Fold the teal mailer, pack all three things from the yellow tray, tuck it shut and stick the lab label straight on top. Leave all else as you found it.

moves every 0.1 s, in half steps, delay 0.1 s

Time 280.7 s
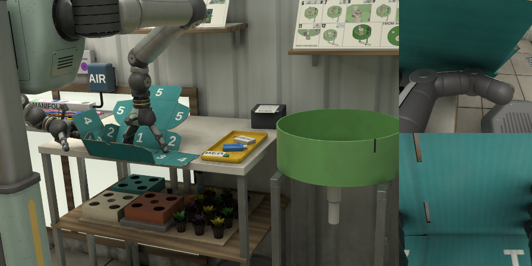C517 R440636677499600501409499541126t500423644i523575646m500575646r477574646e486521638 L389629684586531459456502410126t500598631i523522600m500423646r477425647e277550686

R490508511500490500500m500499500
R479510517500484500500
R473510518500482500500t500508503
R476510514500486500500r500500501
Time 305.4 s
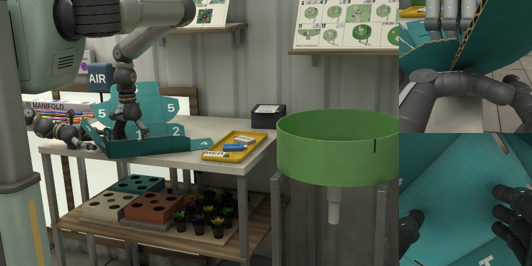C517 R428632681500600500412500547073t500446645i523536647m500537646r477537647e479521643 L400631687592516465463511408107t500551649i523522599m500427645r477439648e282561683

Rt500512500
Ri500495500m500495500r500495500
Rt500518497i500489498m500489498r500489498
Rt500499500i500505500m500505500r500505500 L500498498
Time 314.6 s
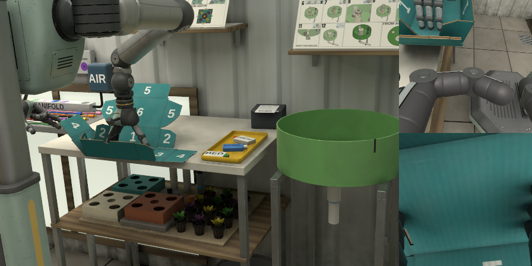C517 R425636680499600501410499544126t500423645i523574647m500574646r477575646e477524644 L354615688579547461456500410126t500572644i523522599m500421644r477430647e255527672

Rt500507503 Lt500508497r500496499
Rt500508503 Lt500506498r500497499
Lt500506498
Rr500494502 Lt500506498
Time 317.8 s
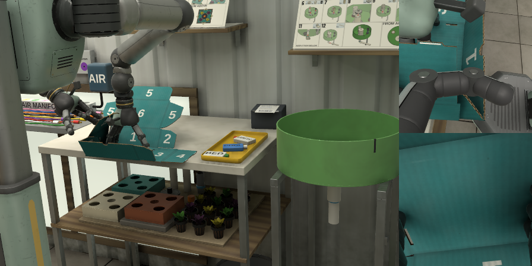C517 R425636679499600501410499544126t500424645i523574647m500574647r477574647e477524644 L397611668571564471462501408126t500596632i523522599m500416642r477424646e274540689

L501502498
L497496497t500500501
L491486498t500501499r500505502
L486474501t500502498m500501501r500504502
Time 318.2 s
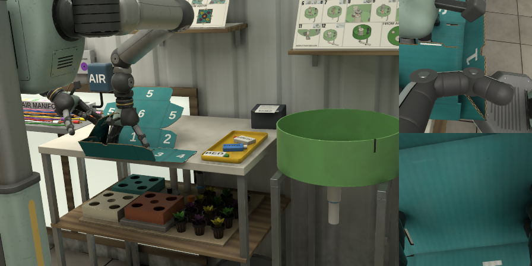C517 R425636679499600501410499544126t500424645i523574647m500574647r477574647e477524644 L396611668571564471462501408126t500595633i523522599m500419643r477426646e273539688

Ri500496501 L481464505t500501499m500502502r500500501
Rt500510503 L479460507m500503502r500497499
L479466507m500504502r500497499
L485476506t500501500m500503501r500497499
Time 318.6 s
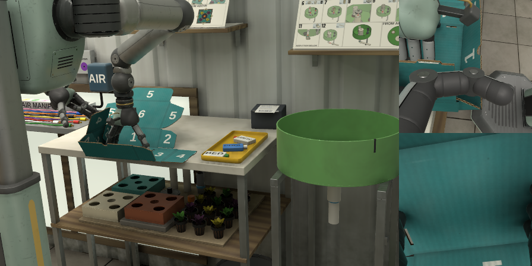C517 R425636679499600501410499544126t500424645i523574647m500574647r477574647e477524644 L392604670571564471461500408126t500596632i523522599m500419644r477426647e269535686

Ri500496501 L493486504m500500499r500498499
L503494497m500497497
Rt500510504 L513502493m500495496
L524508488500500502500m500494497
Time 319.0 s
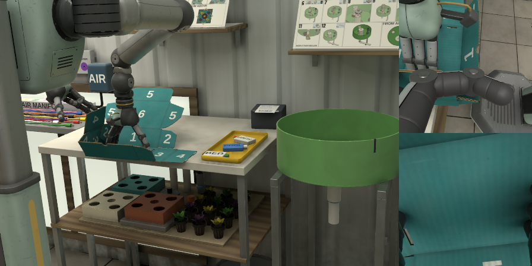C517 R425636679499600501410499544126t500424644i523574646m500574647r477574647e477524644 L390601670571564470461500408126t500597632i523522599m500421644r477424646e267533685

Rr500494503 L534514486m500495498
Rm500495501 L536520486501500504500m500502502e539518528
L534524486502500508500m500505504
L526530490504500509500
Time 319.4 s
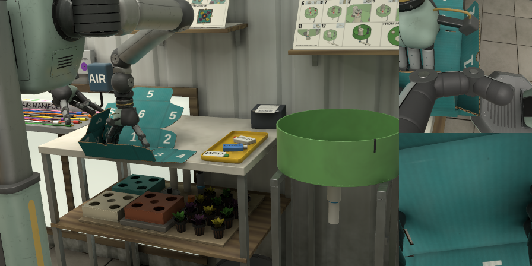C517 R425636679499600501410499544126t500424645i523574646m500574647r477574647e477524644 L396604668570565471461500408126t500597632i523522599m500415641r477424646e273536689

Rr500494502 L518534490504500507500m500508504r500501500
Rm500496502 L511532493501500506500m500509504
L505526497501502506500m500502500r500504501
L501520498m500497498r500507502
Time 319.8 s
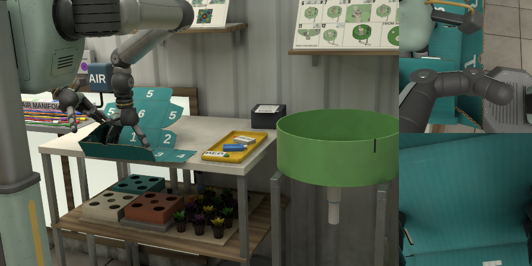C517 R425636679499600501410499544126t500424645i523574646m500573646r477574647e477524644 L400610666566570473462501408126t500597632i523522599m500424646r477421645e280540693

Rt500511504m500496502r500494502 L500514498m500495497r500509503
Lr500510504
Ri500496502 Lr500509504
L499508496
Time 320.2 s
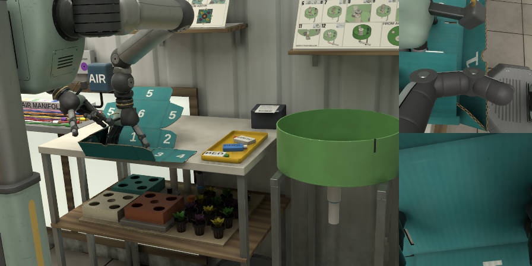C517 R425636679499600501410499544126t500424645i523574646m500574647r477574647e477524644 L401612666566571474461502408126t500597632i523522599m500421644r477423644e281541693

Lr500508504
hold
Lr500509504
hold
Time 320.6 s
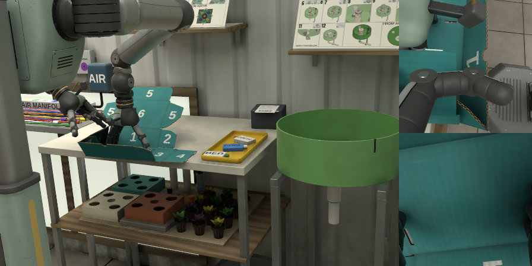C517 R425636679499600501410499544126t500424645i523574646m500574647r477574647e477524644 L400612666566571474461503408126t500597632i523522599m500420644r477423645e281541693

L500506498
L498504499r500509504
Rt500510505 L492504500
L486502501
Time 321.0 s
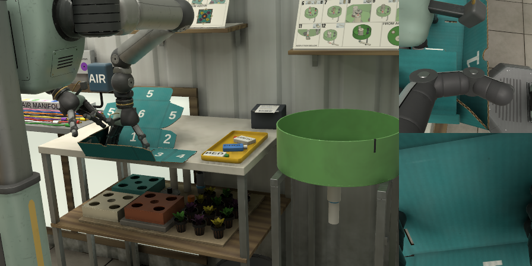C517 R425636679499600501410499544126t500424645i523574646m500574647r477574647e477524644 L400612667566571474461503408126t500597632i523522599m500420644r477423646e280541693

L482502504494500501500
Rr500494501 L482502504r500507503
Rt500510503i500496502m500497501 L482504504
L482504504
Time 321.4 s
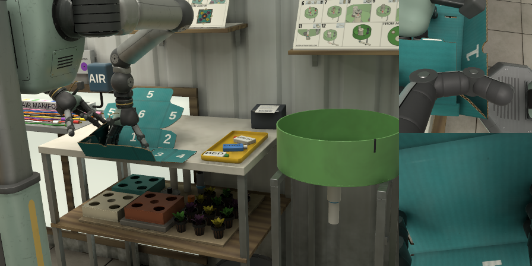C517 R425636679500600501410499544126t500425646i523574647m500573647r477573647e477524644 L397612668566571473461501408126t500597632i523522599m500420644r477427648e277540691

Rr500495502 L481504506
L481502506498500499500
Rr500495502 L481500506497500497500
L482500504497500497500
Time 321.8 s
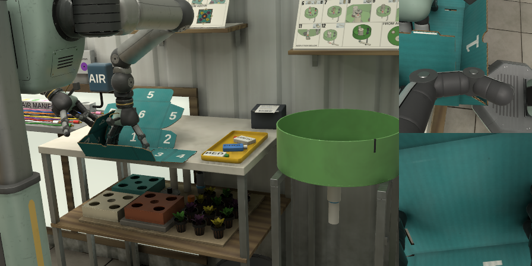C517 R425636679499600501410499544126t500425645i523575647m500574647r477573646e477524644 L393613670566570473461501408126t500597632i523522599m500420644r477430649e274538689

Rt500509503i500495501r500496502 L484500504497500497500m500500501
L490500502m500502502
L497500503
Ri500495502r500496502 Lm500504502
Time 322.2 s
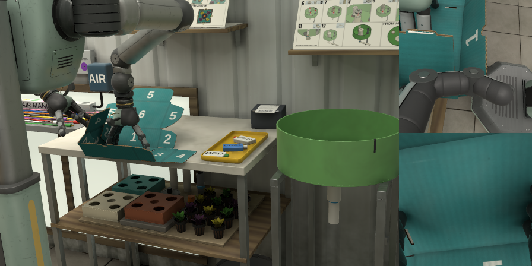C517 R425636679499600501410499544126t500425645i523574646m500574647r477573647e477524644 L389613671568568472462500408126t500597632i523522599m500419644r477432650e270537686

hold
hold
L498492500m500500499
Rr500497502 L495480503m500497497
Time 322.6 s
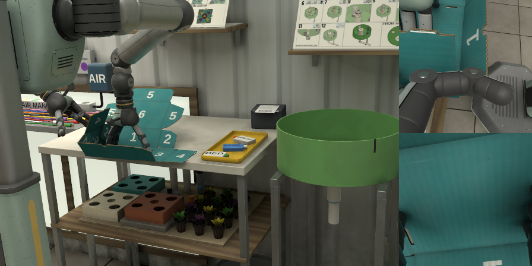C517 R425636679499600501410499544126t500425645i523574646m500574647r477573647e477524644 L389613671568568472462500408126t500597632i523522599m500421645r477432650e270537686

Rt500509503 L493464506497502497500m500496496
L495454503m500495497
Rr500497501 L502454500499500496500m500497499
L514458497m500501501
